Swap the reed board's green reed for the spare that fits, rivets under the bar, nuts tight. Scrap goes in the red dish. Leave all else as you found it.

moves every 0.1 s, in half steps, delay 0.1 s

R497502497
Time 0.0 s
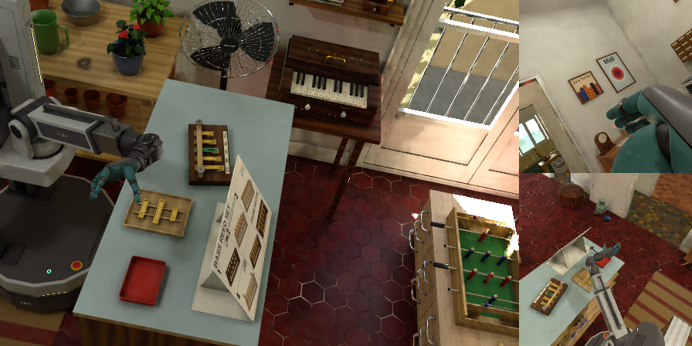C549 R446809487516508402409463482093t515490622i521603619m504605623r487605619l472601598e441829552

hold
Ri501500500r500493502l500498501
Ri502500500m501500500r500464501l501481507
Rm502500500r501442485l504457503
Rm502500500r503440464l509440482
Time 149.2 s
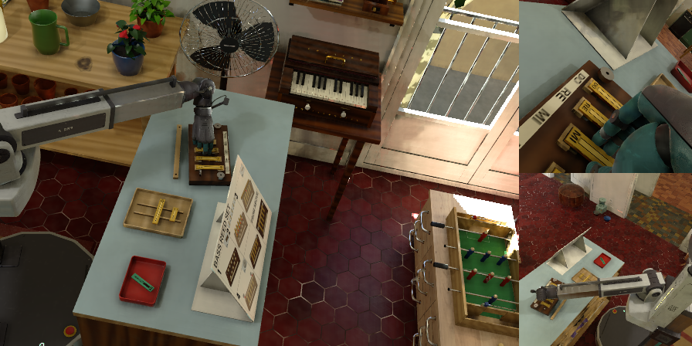C549 R505882604502600501513500401015t515531622i524562623m506560623r492529566l483531558e474830619

Rt501500500i500501500m500501500r500500501l499500500
Rt500499500r499500500l500500499
Ri500501500m500501500r500500499l501500500
Rt500499500i500501500m500501500r500500499l501500500
Rt500498500i500502500m500502500
Rt500495500i500505500m500505500r500500501l500500501
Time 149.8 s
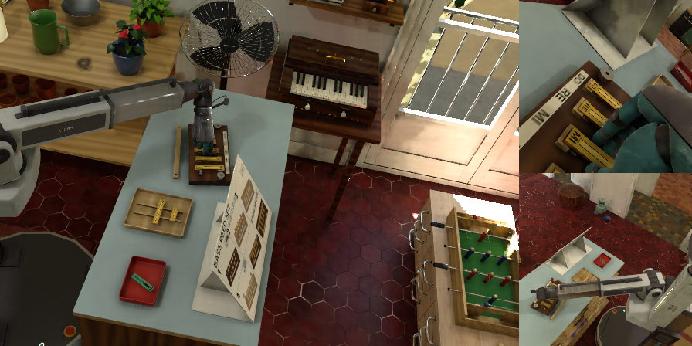C549 R506882603502600500513500401018t515530622i524563623m506562623r492529566l483531558e474830619

Rt500495500m500507500r500501506l500500502
Rm500507500r500501507l500501508
R497502503m500505500r499502508
R498500506500502500500t500497500m500504500r499502506l499501507
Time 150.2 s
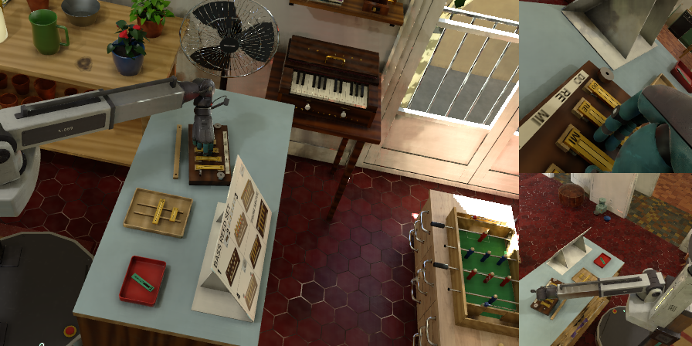C549 R506882603502600500513500401026t515527622i524568623m506569623r492530573l483531564e474830619

R498498509500508503500m500502500r499501503l500501506
R499496507499508504500t500499500m500499500r500501502
Rt500502500m500498500r500500501
Rm500498500l500501502
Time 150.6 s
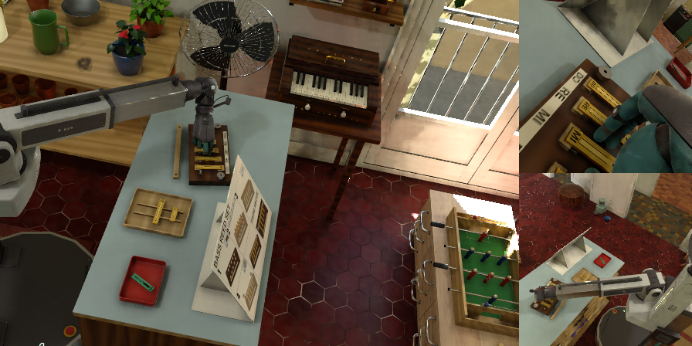C549 R506882604500600500509500400029t515525622i524568623m506569623r491532578l482532569e476829620

R497502503
hold
R499490502l500500501
R499468502500494500500
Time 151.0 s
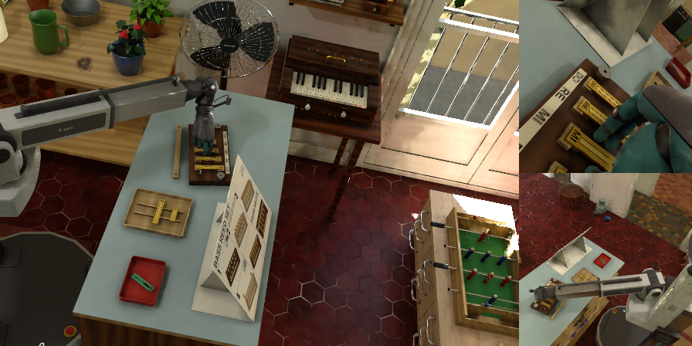C549 R506881605500600500509500400026t515527622i524568623m506569623r491531578l482532570e476829620

R489454501500478500500
R471454505500454500500
R457466506500432500500
R447486506498418499500
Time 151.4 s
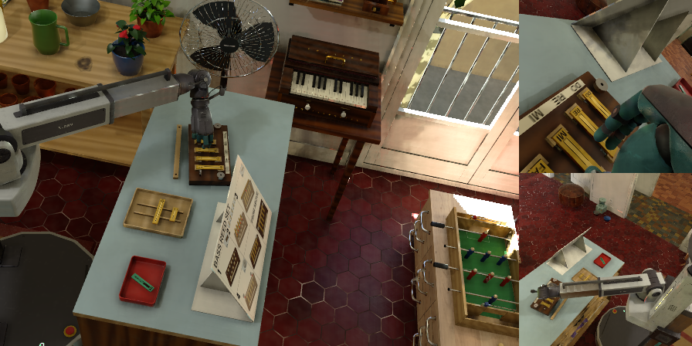C549 R501872605499600500539500408026t515527622i524568623m506569623r491531578l482532570e464821617

R442498508500412497500
R442502508501410498500
R442502508500410500500
R442502508500410500500
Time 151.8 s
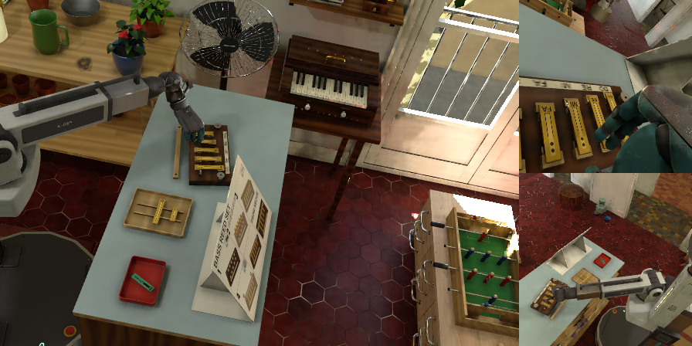C549 R490871606500600500586500449026t515527622i524568623m506569623r491531578l482532570e442820604

R444510506501414498500
R449526505503422500500
R462540505503440500500
R482550503502466501500
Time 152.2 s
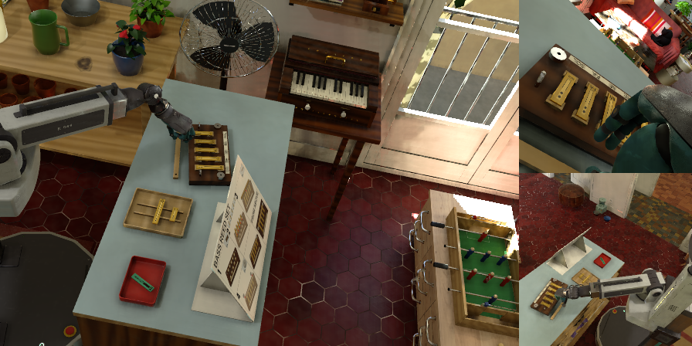C549 R480876607501600500600499502026t515527622i524568623m506569623r491531578l482532570e430823591

R493544502502486501500
hold
R499508502
R499502502
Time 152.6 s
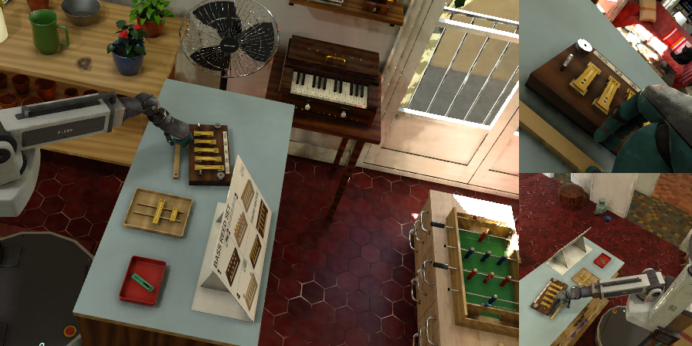C549 R479881607500600500600500509026t515527622i524568623m506569623r491531578l482532570e429827589

hold
R499508502500502500500
R499522502498508499500
R497530500498510499500
R496528502
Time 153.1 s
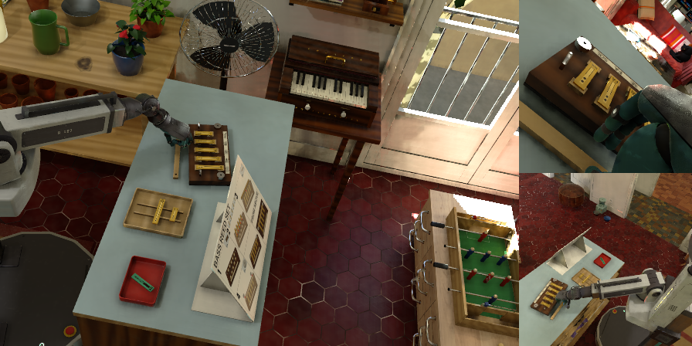C549 R479884607500600500600500505026t515527622i524568623m506569623r491531578l482532570e429830590

R497524503
R497524503
R499518502
R499510502
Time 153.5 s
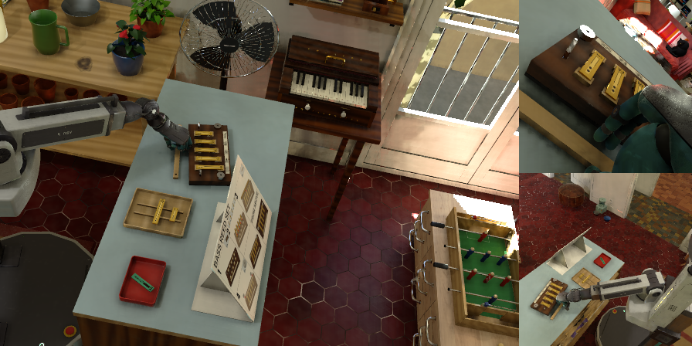C549 R479889607500600500600500504026t515527622i524568623m506567622r491531578l482532570e429834590

R499506502
hold
Rm500503501
Rt500503500i500499500m500499501
Rt500505500i500497500m500497501
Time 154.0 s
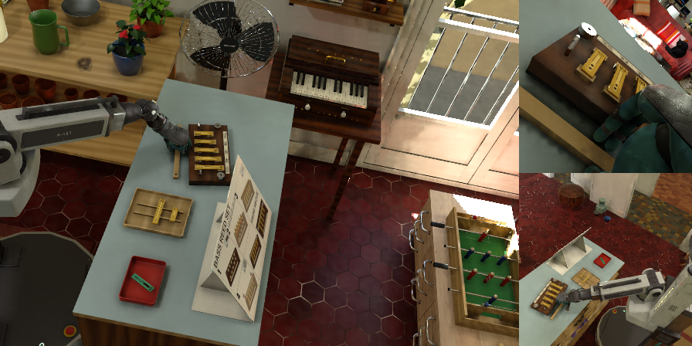C549 R479889607501600500600499504024t515527622i524567623m506566622r491531578l482532570e429834590

hold
Rt500504500i500497500m500496500
Rt500504500i500497500m500495500
Rt500499500i500497500m500497500
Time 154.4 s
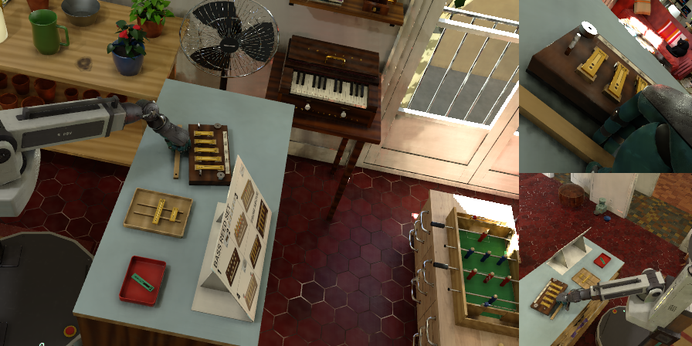C549 R479889607500600500600500504016t515532622i524564623m506562623r491531578l482532570e430834590

Ri500497500m500500499
Ri500497500
Ri500497500
Rt500503499i499500500m500499500
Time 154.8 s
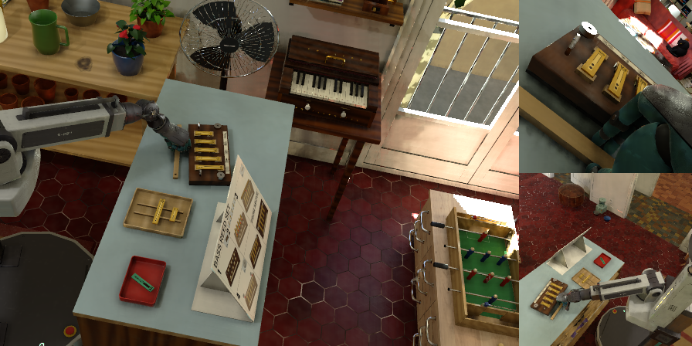C549 R479889607500600500600500504017t515530622i524561623m506562622r491531578l482532570e430834590

Rt501509498i499498500m500496500r500499498l501500499
Rt501514496i499496499m500494498r500499496l501499496
R497500503t501514495i499494498m500493497l502499496
R497496503t501513496i499492498m499492497r500499496l502499496
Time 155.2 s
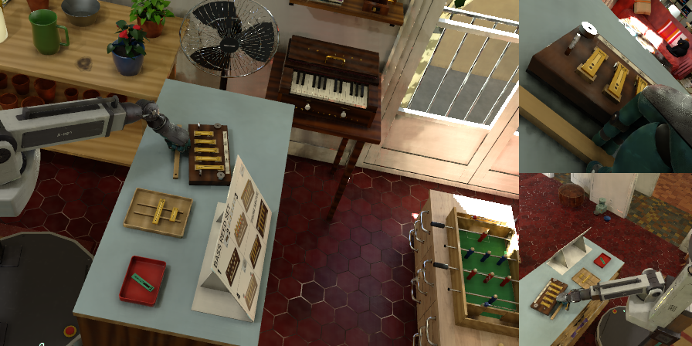C549 R479889607500600500600500504014t515532622i523561623m507561623r491531576l483531567e430834590

R499486502r500499496l502500496
R499472502r500499496l501499496
R499452502m500493497r500499496l501499496
R499432502r500499496l500499496
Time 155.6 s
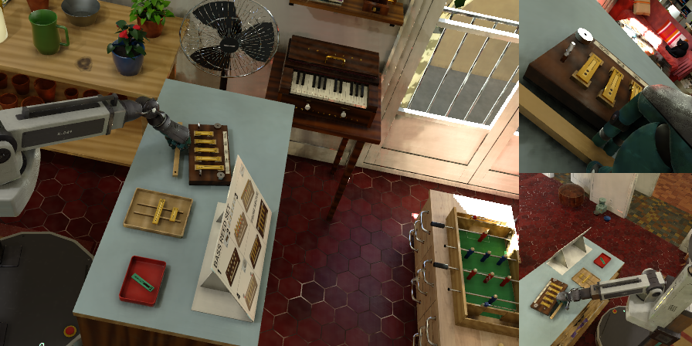C549 R479883607500600500600500504014t515532622i523561622m506560623r492529572l484530562e429829590

R513430500t501514495i499494498r500499496
R537446496500498500500r500499496
R559468494500496500500r500500496l500501499
R572486491500494500500
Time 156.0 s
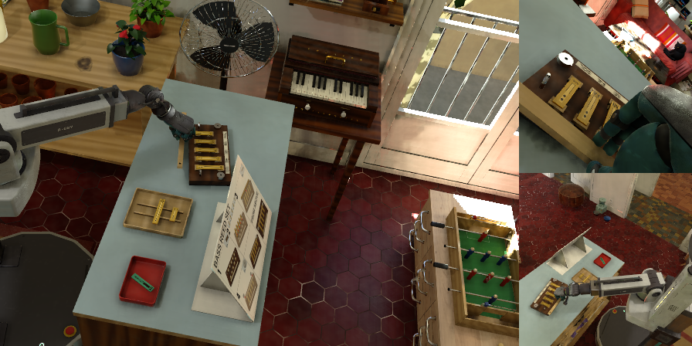C549 R486871606500600500600500505013t515532622i523561622m506560623r492528568l483530558e436820589

R569500491500494500500r500500496l500501499
R558512492
R538514495500498497500
hold
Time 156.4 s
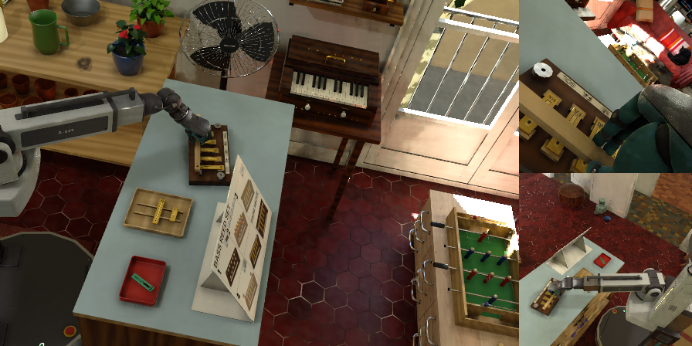C549 R499873604500600500600500508013t515532622i523561622m506560623r492528565l483531557e448821588

R502502501
hold
hold
R497504503497496500500
R497506503496494499500
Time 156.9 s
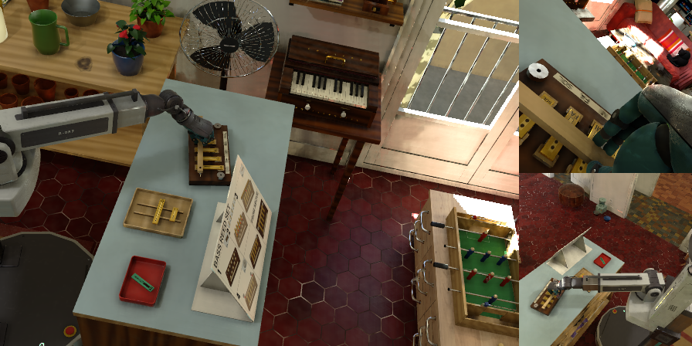C549 R499873604501600500600499509013t515532622i523561622m506560623r492528565l483531557e448821588

R497508503
R497508500500498500500
R497508500
R499508502
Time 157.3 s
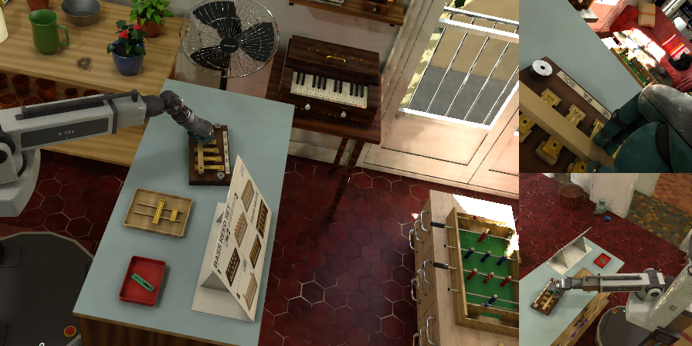C549 R499874604501600499599500512013t515532622i523561622m506560623r492528565l483531557e448822588

R497506503
Rt500513496i500494499r500501498
hold
hold
